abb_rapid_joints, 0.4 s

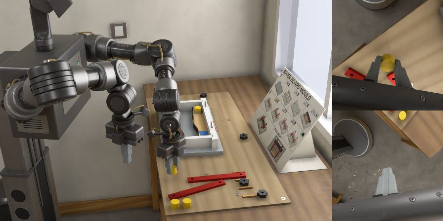R joints 131 43 -121 133 -70 21 -74, 405 -293 1135, 0 0 -100, 93 -36 0, 0. L joints 93 -9 -113 78 -68 7 146, 502 -40 934, 1 1 -100, 52 85 1, 29. Torso joints 812. Base. Camera 758 -1438 1904, -17 87 -45, 98 17 -4
T_ROB_R: MoveAbsJ [131.5,43.5,-120.8,132.5,-69.9,21.2,-74.1], vmax, fine, tool0;
T_ROB_R: g_MoveTo 0.0;
T_ROB_L: MoveAbsJ [93.0,-9.1,-113.2,77.9,-67.6,7.3,146.3], vmax, fine, tool0;
T_ROB_L: g_MoveTo 28.6;
Set_torso [812.0];
Set_base [0.0,0.0,0.0];

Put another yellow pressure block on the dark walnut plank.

T_ROB_R: MoveAbsJ [131.5,43.7,-120.9,132.6,-69.9,21.2,-74.3], vmax, fine, tool0;
T_ROB_R: g_MoveTo 0.4;
T_ROB_L: MoveAbsJ [98.8,8.5,-109.5,100.6,-70.8,5.2,158.1], vmax, fine, tool0;
T_ROB_L: g_MoveTo 0.6;
